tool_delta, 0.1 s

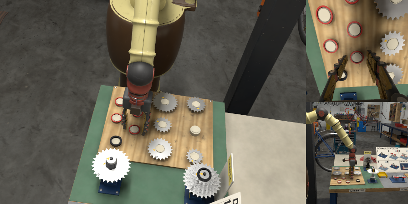R 32 990 694, 0 100 0, 99 0 -13, 56. Base. Camera 1023, 8 77 63, 100 -10 0

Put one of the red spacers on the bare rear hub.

R500500506500500500478 B500500500
